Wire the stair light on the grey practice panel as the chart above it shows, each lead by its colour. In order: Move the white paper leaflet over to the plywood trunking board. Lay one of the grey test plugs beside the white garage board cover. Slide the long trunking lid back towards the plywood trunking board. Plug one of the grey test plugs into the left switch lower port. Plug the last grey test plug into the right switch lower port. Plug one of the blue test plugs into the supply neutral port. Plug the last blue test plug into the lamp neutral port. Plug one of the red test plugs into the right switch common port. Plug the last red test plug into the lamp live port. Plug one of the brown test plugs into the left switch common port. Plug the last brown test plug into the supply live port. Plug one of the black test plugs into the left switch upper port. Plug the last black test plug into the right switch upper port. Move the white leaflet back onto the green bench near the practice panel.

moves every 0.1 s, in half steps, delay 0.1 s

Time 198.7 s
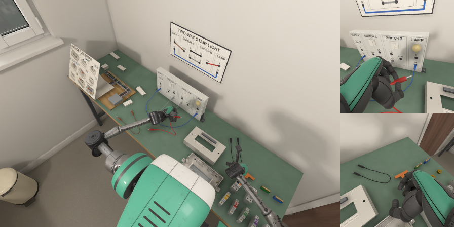C554 R594743338483586548596526489014t518527607i517568608m506544574r490540566l479539559e616712243 L518738415554584502490509401001t518465606i519445608m507455562r489457556l478458551e410712361

L507540550475456499500e567330554
L511542549475458499500
L517542547475460499500
L516542552474458497500
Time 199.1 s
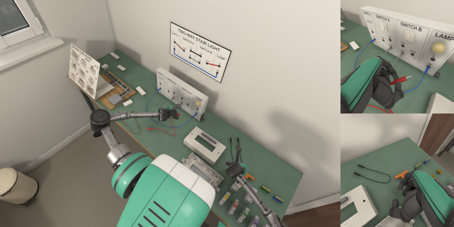C554 R594742338483586549596525489014t518527607i517568608m506544574r490540566l479539559e616711243 L521749426554584503526487404001t518465606i519445608m507455562r489457556l478458551e427677374

L517542555476458496500
L520542559478458496500
L525542560478460494500
L526538557479464493500
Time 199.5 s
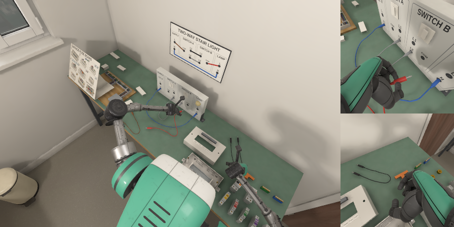C554 R594742338483586548596525489014t518527607i517568608m506544574r490540566l479539559e616711243 L525758439555583505553470420001t518465606i519445608m507455562r489457556l478458551e446674381

L525534553484468494500
L520528544490474494500
L517520531493482496500
L509508516497490497500t501491496i502508495
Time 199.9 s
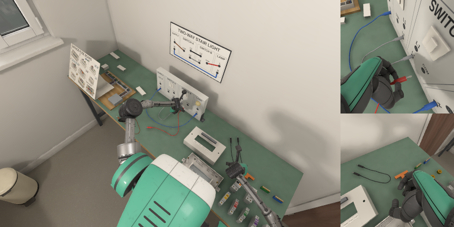C554 R594742338483586548596526489014t518527607i517568608m506544574r490540566l479539559e616711243 L530765449557582508566459437001t518465606i519445608m507455562r489457556l478458551e459679384

Lt501495498i501505497
Lt500496498
hold
Li501505498
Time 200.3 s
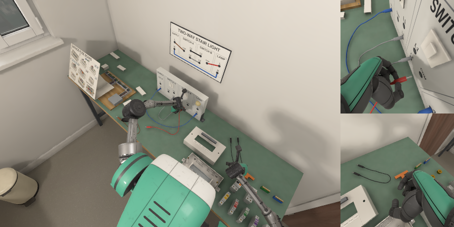C554 R594742338483586549596526489014t518527607i517568608m506544574r490540566l479539559e616711243 L531766451558581509568458440001t518466606i519444608m507455562r489457556l478458551e460679384

hold
L500500500
hold
hold
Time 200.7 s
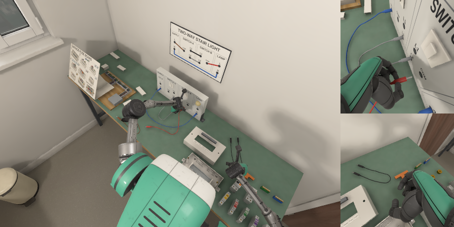C554 R594742338483586548596526489014t518527607i517568608m506544574r490540566l479539559e616711243 L531766451558581509568458440001t518466606i519444608m507455562r489457556l478458551e460679384

hold
hold
hold
hold
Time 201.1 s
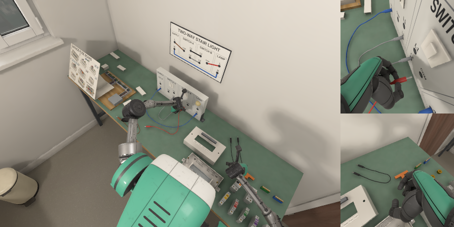C554 R594742338483586548596526489014t518527607i517568608m506544574r490540566l479539559e616711243 L531766451558581509568458440001t518466606i519444608m507455562r489457556l478458551e460679384

hold
hold
hold
hold
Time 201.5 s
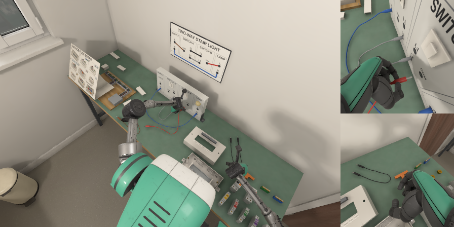C554 R594742338483586548596526489014t518527607i517568608m506544574r490540566l479539559e616711243 L531766451558581509568458440001t518466606i519444608m507455562r489457556l478458551e460679384

hold
hold
hold
hold
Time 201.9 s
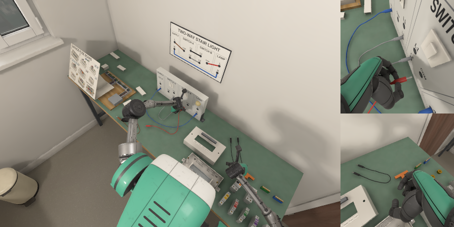C554 R594742338483586548596526489014t518527607i517568608m506544574r490540566l479539559e616711243 L531766451558581509568458440001t518466606i519444608m507455562r489457556l478458551e460679384

hold
hold
Lt501496499i500505497
hold
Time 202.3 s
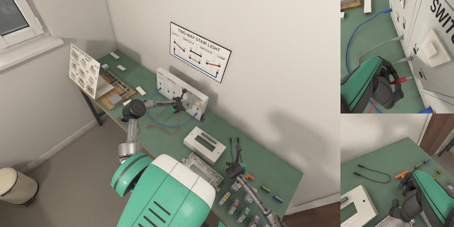C554 R594742338483586548596526489014t518527607i517568608m506544574r490540566l479539559e616711243 L531766451558581509568458440001t518466606i519444608m507455562r489457556l478458551e460679384

hold
hold
hold
hold
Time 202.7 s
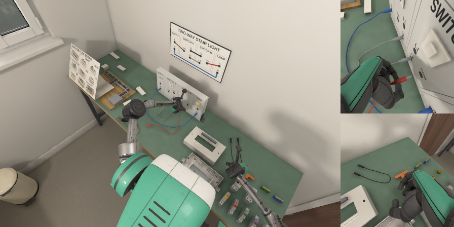C554 R594742338483586548596526489014t518527607i517568608m506544574r490540566l479539559e616711243 L531766451558581509568458440002t518466607i519444608m507455562r489457556l478458551e460679384

hold
hold
hold
hold
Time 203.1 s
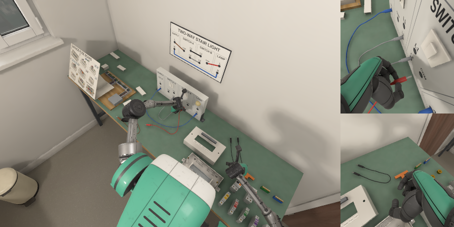C554 R594742338483586548596526489014t518527607i517568608m506544574r490540566l479539559e616711243 L531766451558581509568458440002t518466607i519444608m507455562r489457556l478458551e460679384

hold
hold
hold
hold
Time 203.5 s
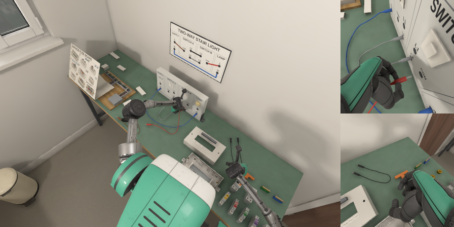C554 R594742338483586548596526489014t518527607i517568608m506544574r490540566l479539559e616711243 L531766451558581509568458440002t518466607i519444608m507455562r489457556l478458551e460679384

hold
hold
hold
hold
